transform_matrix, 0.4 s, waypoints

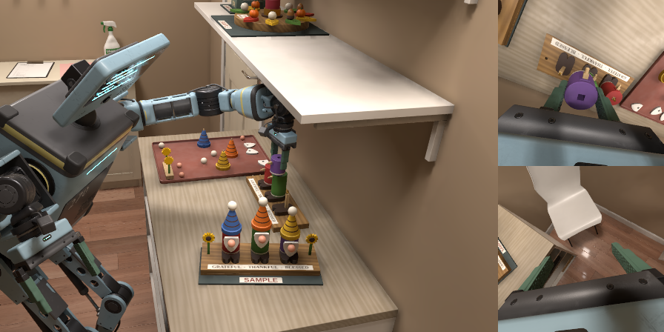R 367 -471 267, 55 -14 -82, -25 -97 0, 110. L 625 324 185, -2 0 -100, -68 74 1, 51. Base. Camera 840 -1062 920, -20 86 -48, 97 25 5
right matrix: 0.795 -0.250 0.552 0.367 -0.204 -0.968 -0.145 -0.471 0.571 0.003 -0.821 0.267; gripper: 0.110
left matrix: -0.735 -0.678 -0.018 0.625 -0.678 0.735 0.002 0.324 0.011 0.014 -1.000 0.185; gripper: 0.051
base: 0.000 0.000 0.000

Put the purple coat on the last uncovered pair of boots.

right matrix: 0.795 -0.249 0.553 0.367 -0.204 -0.968 -0.144 -0.471 0.571 0.002 -0.821 0.267
left matrix: -0.867 -0.498 -0.007 0.672 -0.498 0.867 0.005 0.292 0.004 0.008 -1.000 0.160; gripper: 0.042
